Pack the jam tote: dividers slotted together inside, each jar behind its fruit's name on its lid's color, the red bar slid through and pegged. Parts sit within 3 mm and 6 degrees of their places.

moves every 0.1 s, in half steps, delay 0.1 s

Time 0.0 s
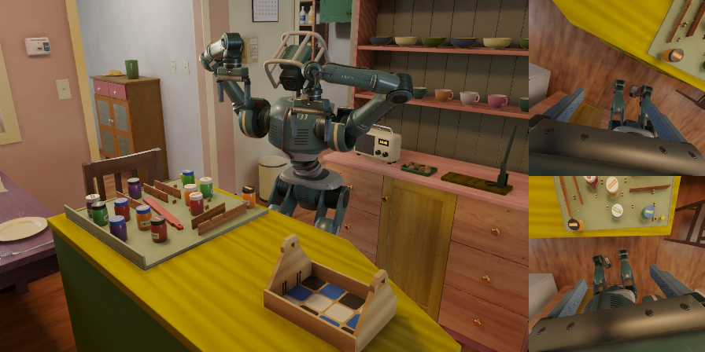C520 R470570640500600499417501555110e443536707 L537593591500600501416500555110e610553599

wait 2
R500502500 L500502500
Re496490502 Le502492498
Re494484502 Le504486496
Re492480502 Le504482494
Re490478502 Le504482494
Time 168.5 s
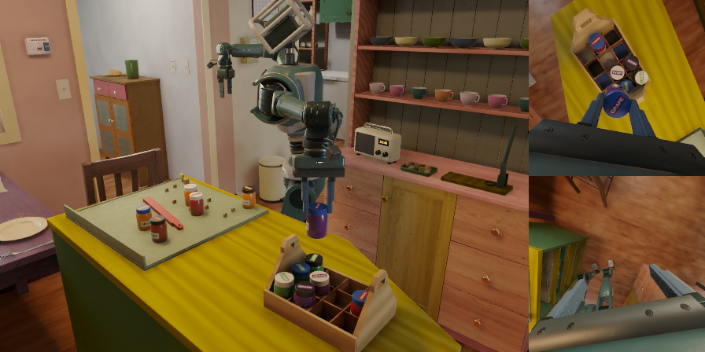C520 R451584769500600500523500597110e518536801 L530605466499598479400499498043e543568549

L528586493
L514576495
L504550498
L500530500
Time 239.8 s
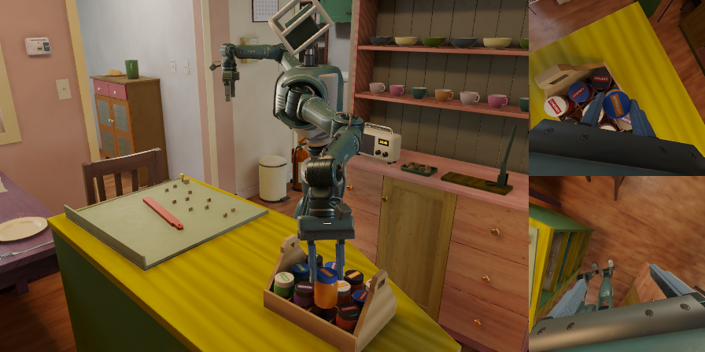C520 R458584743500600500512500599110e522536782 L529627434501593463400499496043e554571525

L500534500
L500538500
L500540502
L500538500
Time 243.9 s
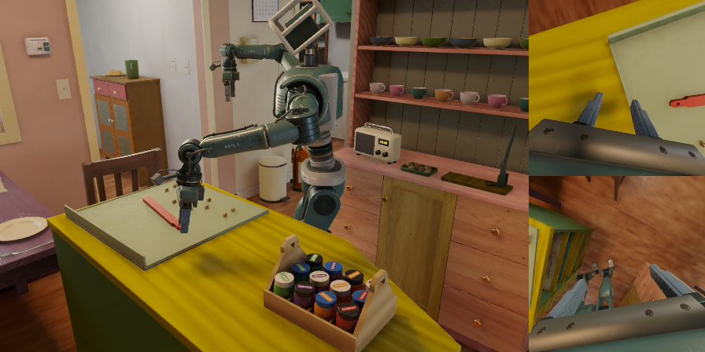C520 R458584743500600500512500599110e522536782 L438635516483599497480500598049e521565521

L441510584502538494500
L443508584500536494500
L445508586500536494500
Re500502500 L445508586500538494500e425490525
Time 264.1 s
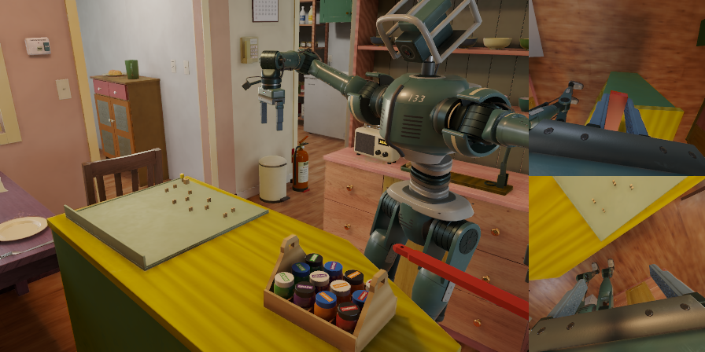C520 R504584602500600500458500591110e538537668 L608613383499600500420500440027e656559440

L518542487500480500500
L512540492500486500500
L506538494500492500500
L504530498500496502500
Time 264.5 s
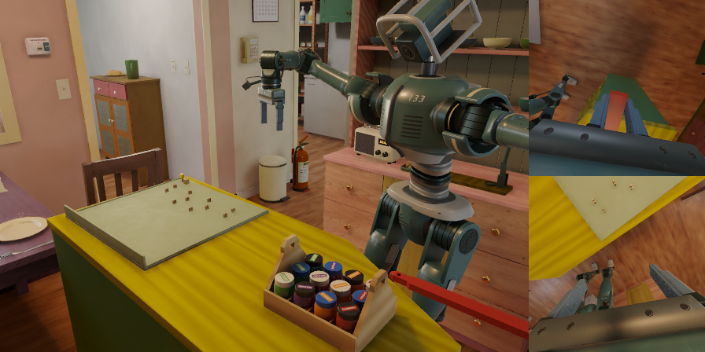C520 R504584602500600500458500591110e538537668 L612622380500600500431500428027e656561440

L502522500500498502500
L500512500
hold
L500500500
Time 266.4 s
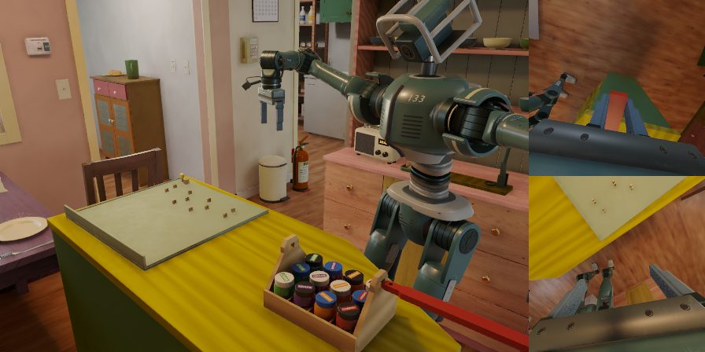C520 R504584602500600500458500591110e538537668 L610627383500600501432500427027e657562440

L486500513
L486498511
L492500508
hold
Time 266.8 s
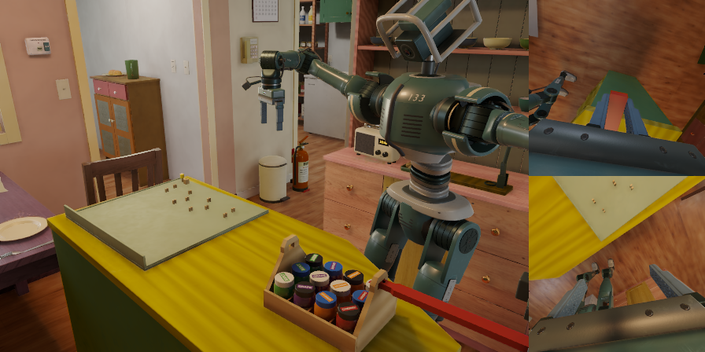C520 R504584602500600500458500591110e538536668 L607627385499600501432500427027e657561440

hold
hold
L494500506
L483500515
L467498529
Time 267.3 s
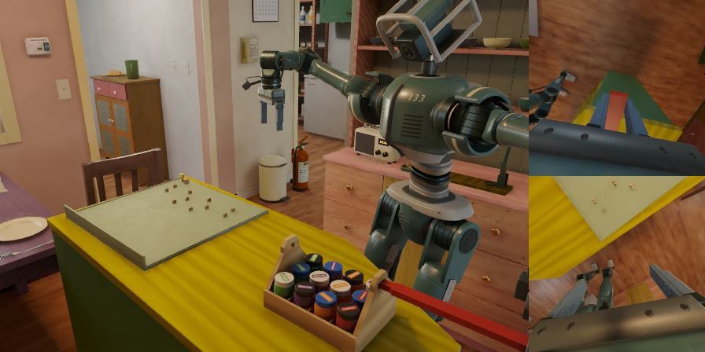C520 R504584602500600500458500591110e538536668 L607627386499600501432500427027e657561440

L455498540
L448498548
L446500550
L444500552
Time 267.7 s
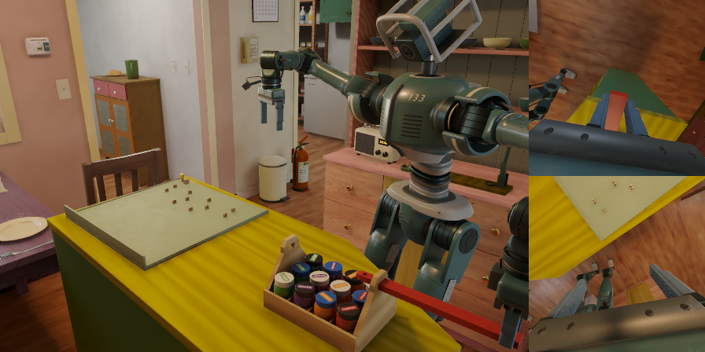C520 R504584602500600500458500591110e538536668 L598627393499600501432500426027e656561440

L442500552
L442498552
L444500552e472490497
L444500552e468484497
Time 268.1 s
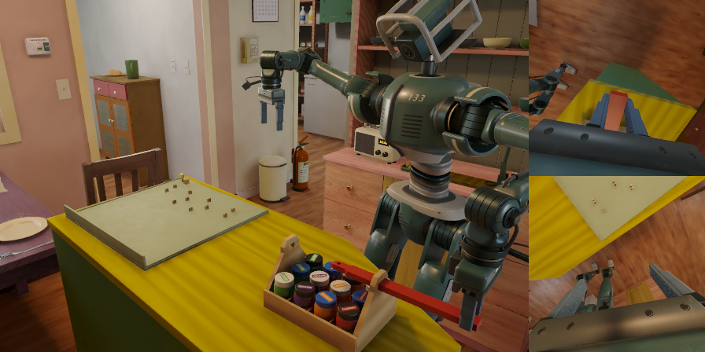C520 R504584602500600500458500591110e538536668 L587627404499600501432500426027e652560439

L444498550e466488497
L446498550
L452500546
L463500535
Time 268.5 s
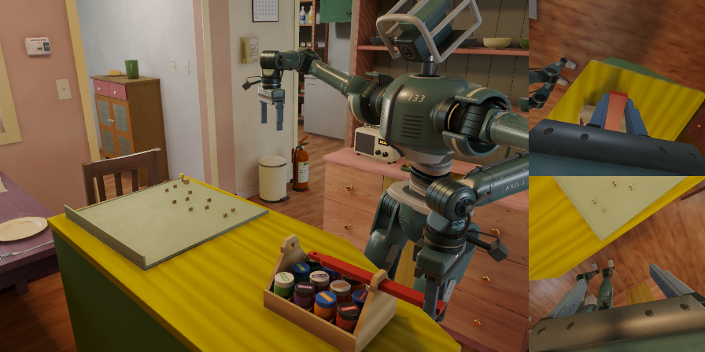C520 R504584602500600500458500591110e538536668 L575627414499600501432500426027e645558439

L477500523
L488500510
hold
hold
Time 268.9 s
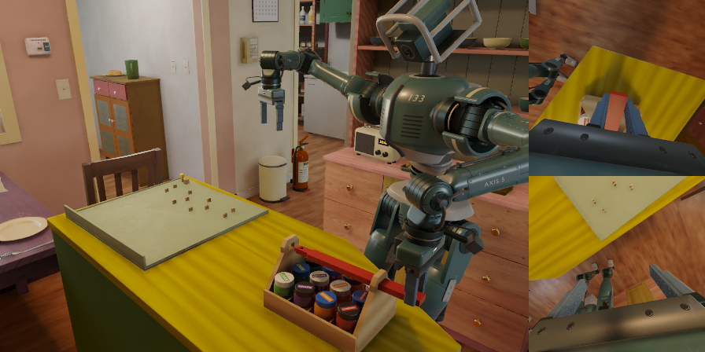C520 R504584602500600500458500591110e538536668 L570627420499600501432500426027e641557439

L500498500
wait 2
L494498506
L486498511
L481498517
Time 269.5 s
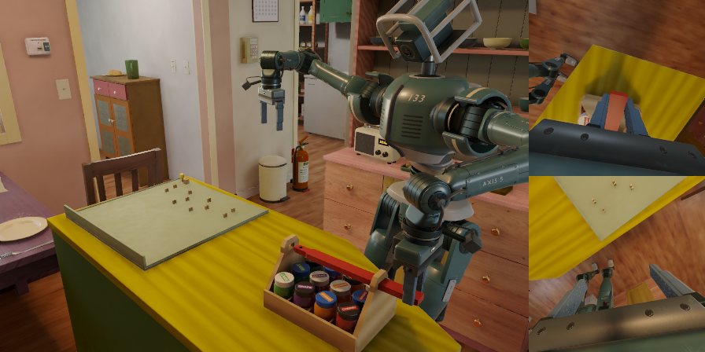C520 R504584602500600500458500591110e538536668 L568627421499600501432500426027e640557439

L481498519
L481498521
L479498519
L479498519
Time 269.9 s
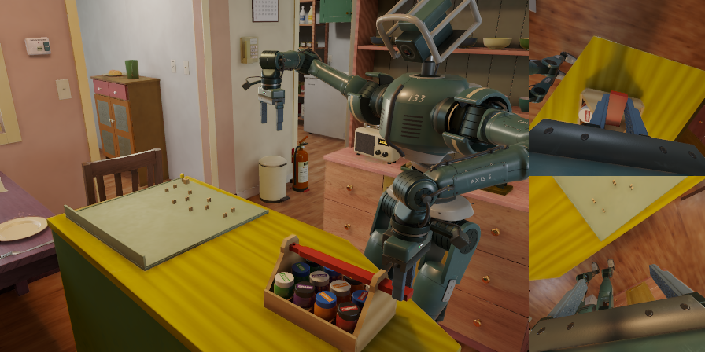C520 R504584602500600500458500591110e538536668 L564627424499600501432501426027e637557439

L479498519
L481498519
L485498515e486490503
hold
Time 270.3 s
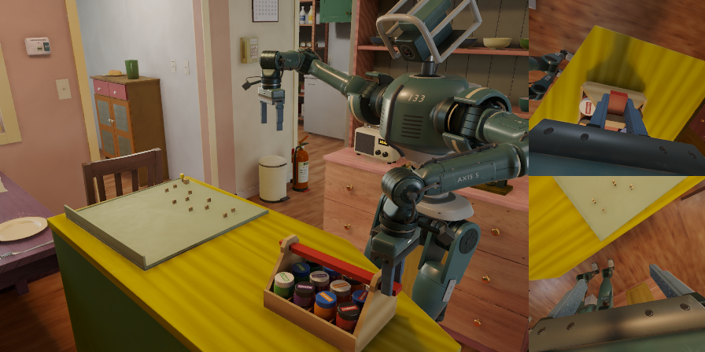C520 R504584602500600500458500591110e538536668 L561627428499600501432501426027e634557439

L498498502
hold
hold
L498500502500500500513
hold
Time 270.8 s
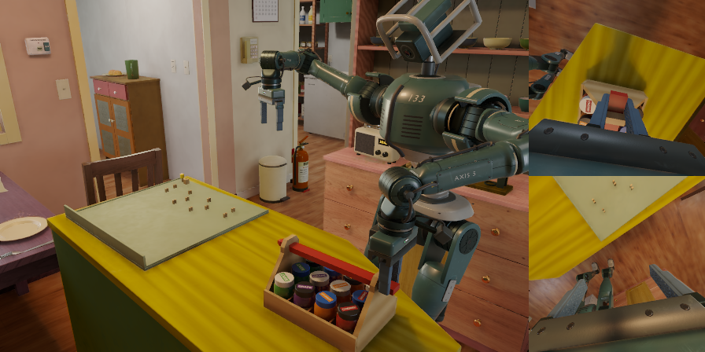C520 R504584602500600500458500591110e538537668 L560627428499600501432500426028e633555439

L500500500
hold
hold
hold
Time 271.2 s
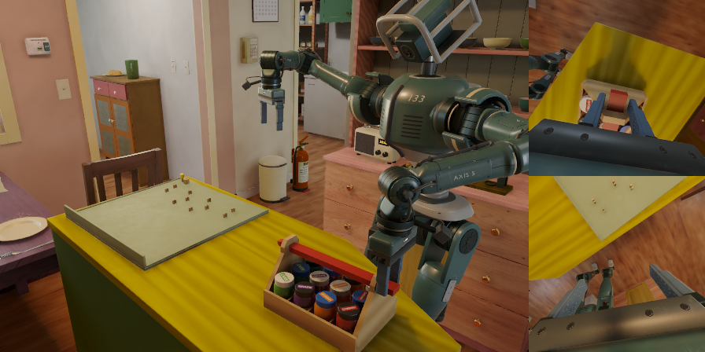C520 R504584602500600500458500591110e538537668 L560627428499600501432500426040e633555439

L500494500
L500486500
L500472500
L500462500
L502456500
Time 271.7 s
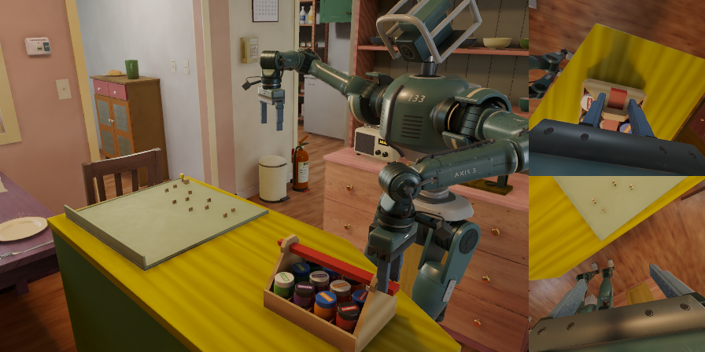C520 R504584602500600500458500591110e538537668 L560623428499600501432500426040e633554439

L500456500
L500466500
L500478500
hold
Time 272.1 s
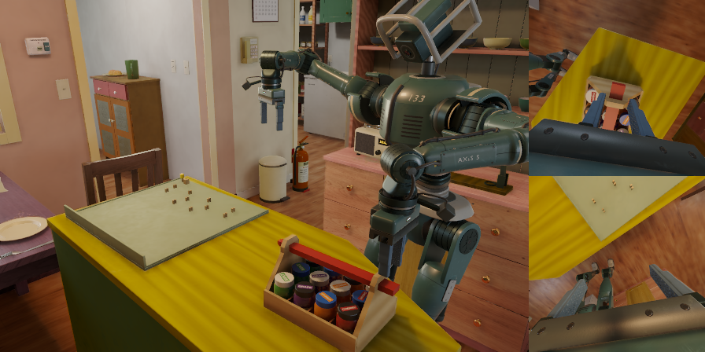C520 R504584602500600500458500591110e538537668 L560615428499600501432500426040e634552440

hold
hold
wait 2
B501497498
B503492496
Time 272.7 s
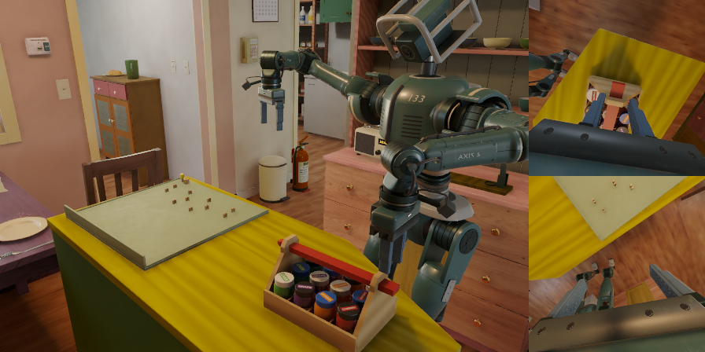C520 R504584602500600500458500591110e538537668 L560614428499600501432500426040e634552440

B505487492
B507482489
B509477486
B510472484
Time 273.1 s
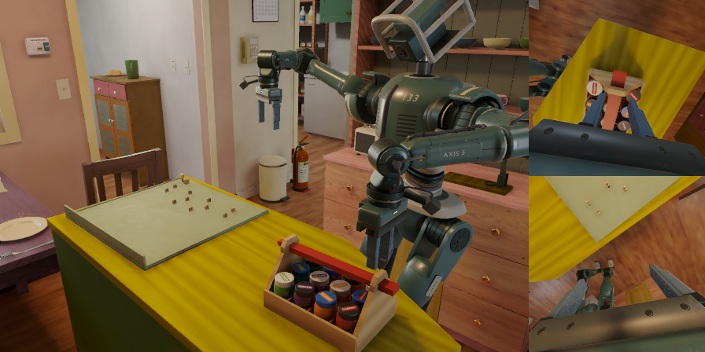C520 R501584608500600500460500592110e536537674 L554614433499600501431500428040e628552443

B512469482
B513466480
B514464479
B514462478
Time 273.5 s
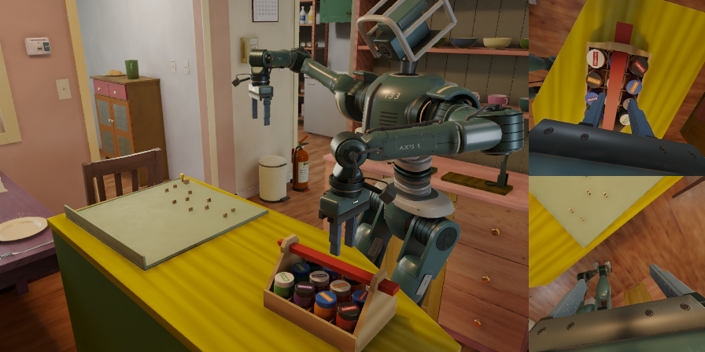C520 R493584624500600500465500594110e532537688 L537614447499600501427500431040e612552453

B514462477
B514461477
B513462478
B513464479
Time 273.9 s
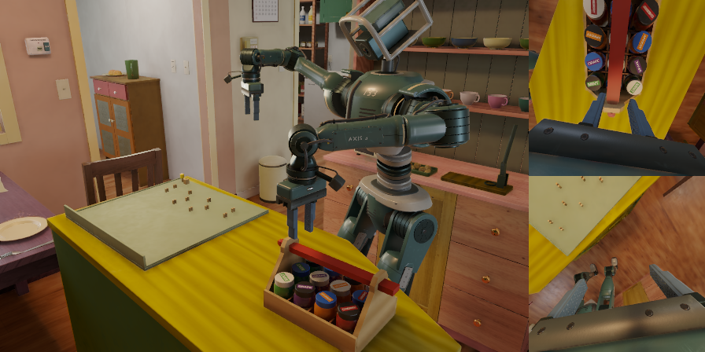C520 R484584647500600500472500596110e527537710 L514614467500600501422501437040e587552470

B512467480
B511470482
B510474484
B509478487
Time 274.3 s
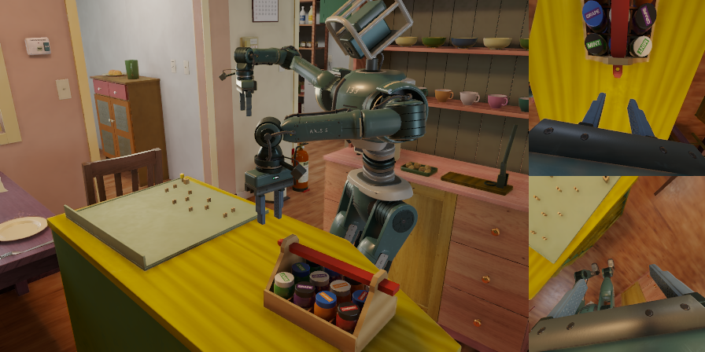C520 R479584664500600500477500597110e525537722 L500614483500600501419501441040e575552479

B507483490
B504488493
B502494496
B502497498
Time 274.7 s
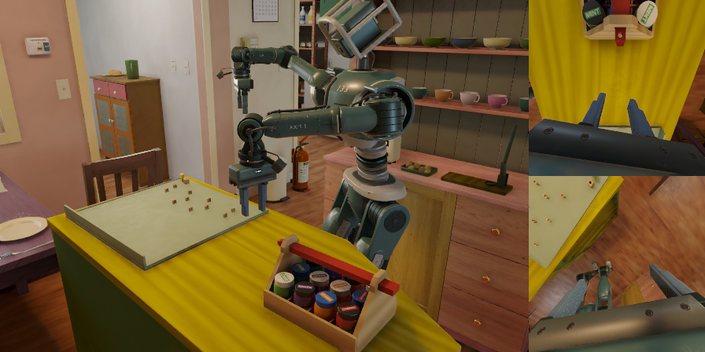C520 R475584674500600500480500598110e524537731 L491614492500600501417501444040e566552487

B505495496
B511488492
B518481487
B523475482
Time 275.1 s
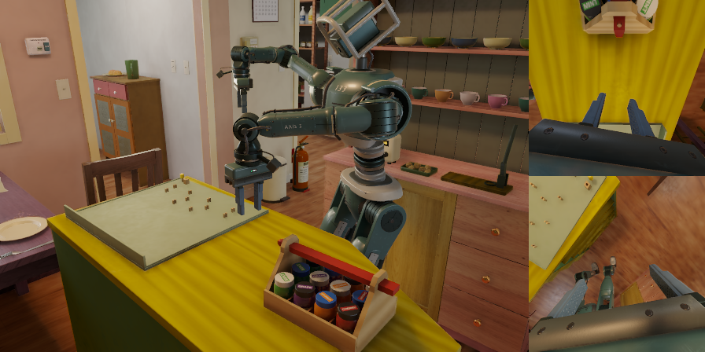C520 R473584678500600500482500598110e521537736 L486614496499600502417500445040e558552491

B527471478
B530467476
B533464474
B535462473
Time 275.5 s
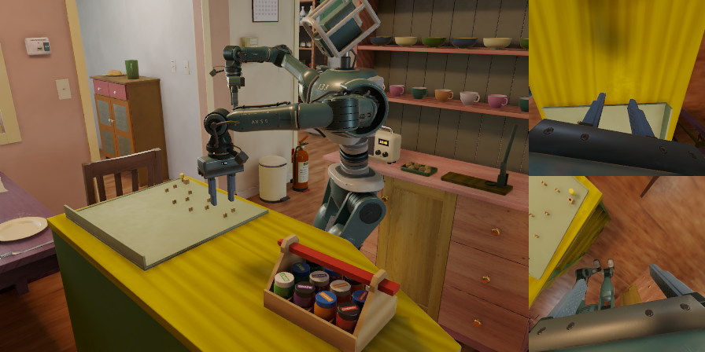C520 R465584693500600500487500599110e517537747 L468614511500600501414500450040e542552500

B535462473
B534463473
B532465474
B529469477
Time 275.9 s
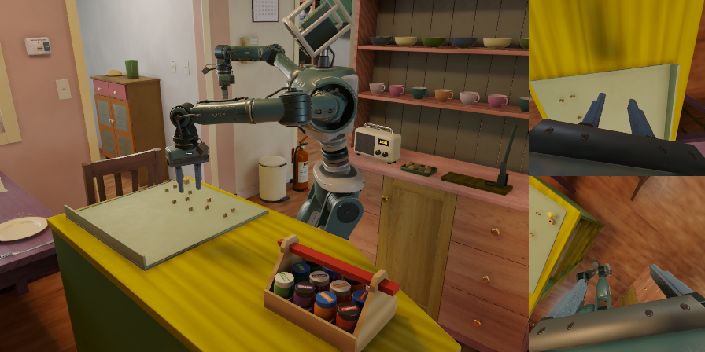C520 R454584716500600500495500600110e510537765 L442614534500600501410501457040e515552517

B525473480
B521477483
B516483487
B510489492
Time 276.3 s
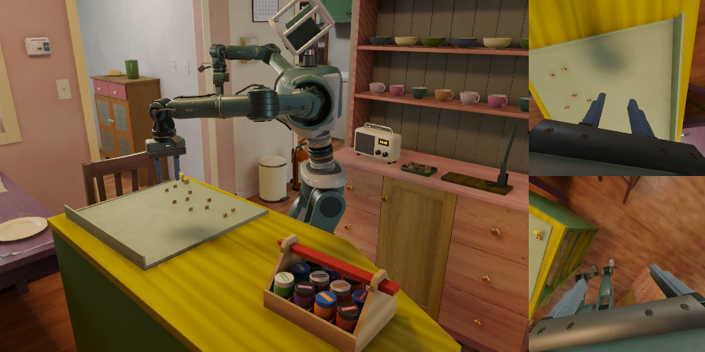C520 R447584733500600500501500600110e506537779 L424614553500600501407501462040e496552531

hold
hold
hold
hold
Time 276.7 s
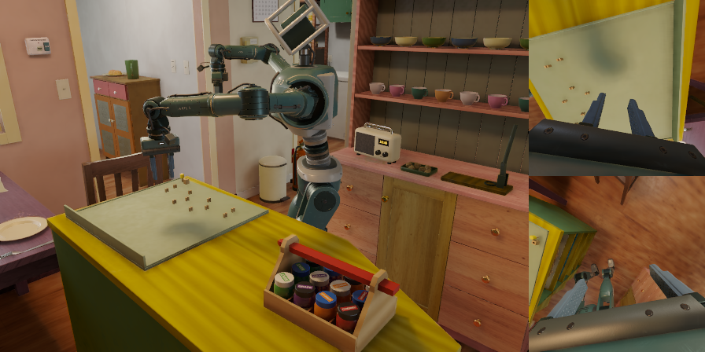C520 R446584737500600500502500600110e505537782 L420614557500600501407500463040e492552535

hold
L498502510
L499506524
L498512546
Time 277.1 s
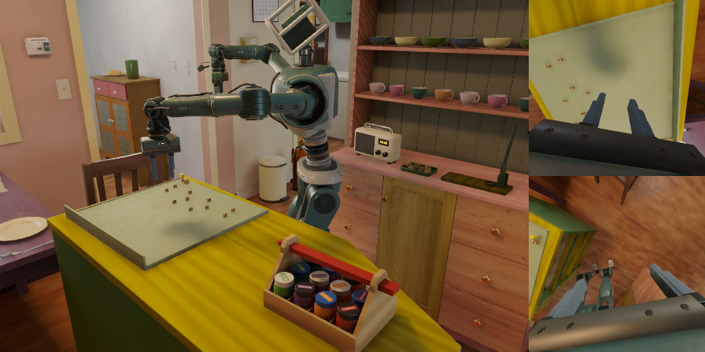C520 R445584737500600500502500600110e505537782 L420614558500600501407500464040e491552535

L495516568500502500490
L491520590500504500500
L492524604500506500500e453494536
L492526610500506500500e448492544
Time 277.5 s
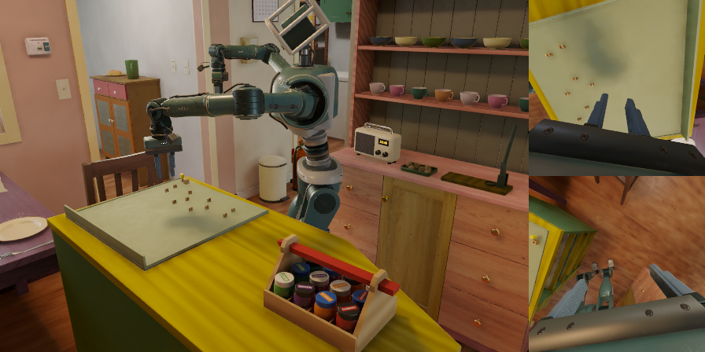C520 R445584737500600500502500600110e505537782 L419617571500600501406500465030e486552538

L492526612500506500500
L492526612500506500500
L492526612500506500500
L490526610500508502500e446506564
